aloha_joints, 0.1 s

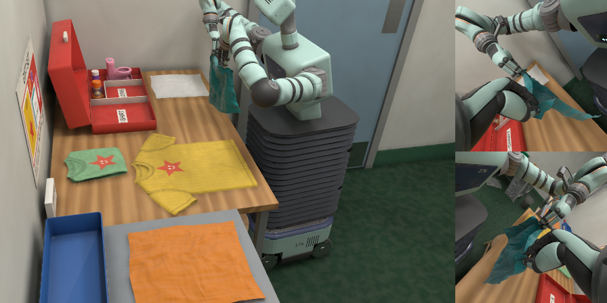R joints 108 88 -52 130 150 -79 15, 378 -128 1034, 0 0 -100, 17 98 0, 0, tips 13 35 103, 17 46 105, 4 44 104. L joints 105 55 -43 118 139 -91 30, 390 15 1035, 0 0 -100, 0 100 0, 0, tips 13 -35 103, 18 -48 105, 4 -47 105. Torso joints 121. Base. Camera 985 1469 1671, -34 -77 -55, -93 36 7
[1.833, 0.966, -0.759, 2.066, 2.420, -1.591, 0.518, 0.00, 0.013, -0.035, 0.103, 0.018, -0.048, 0.105, 0.004, -0.047, 0.105, 1.892, 1.536, -0.910, 2.262, 2.616, -1.375, 0.266, 0.00, 0.013, 0.035, 0.103, 0.017, 0.046, 0.105, 0.004, 0.044, 0.104, 0.121, 0.000, 0.000, 0.000]

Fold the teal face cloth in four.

[1.760, 0.940, -0.753, 2.073, 2.358, -1.592, 0.500, 0.01, 0.014, -0.044, 0.100, 0.017, -0.041, 0.102, 0.004, -0.045, 0.103, 1.825, 1.531, -0.925, 2.278, 2.544, -1.324, 0.223, 0.00, 0.014, 0.045, 0.099, 0.017, 0.038, 0.102, 0.004, 0.043, 0.103, 0.120, 0.000, 0.000, 0.000]
